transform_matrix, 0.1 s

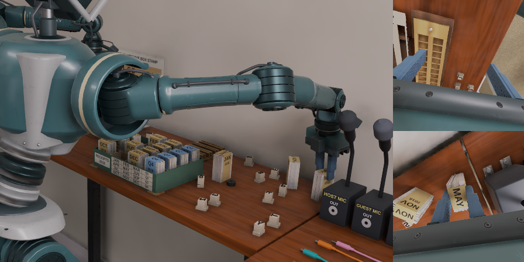R 572 -446 875, 14 0 -99, -24 -97 -3, 27. L 380 309 986, -1 1 -100, -100 0 1, 110. Base. Camera -620 -1021 1377, 72 63 -30, 67 -74 5
right matrix: 0.959 -0.244 0.144 0.572 -0.246 -0.969 -0.004 -0.446 0.140 -0.032 -0.990 0.875; gripper: 0.027
left matrix: 0.000 -1.000 -0.011 0.380 -1.000 0.000 0.009 0.309 -0.009 0.011 -1.000 0.986; gripper: 0.110
base: 0.000 0.000 0.000

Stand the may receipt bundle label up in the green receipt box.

right matrix: 0.959 -0.244 0.144 0.572 -0.247 -0.969 -0.001 -0.446 0.139 -0.034 -0.990 0.890; gripper: 0.016
left matrix: 0.000 -1.000 -0.011 0.381 -1.000 0.000 0.009 0.309 -0.009 0.011 -1.000 0.986
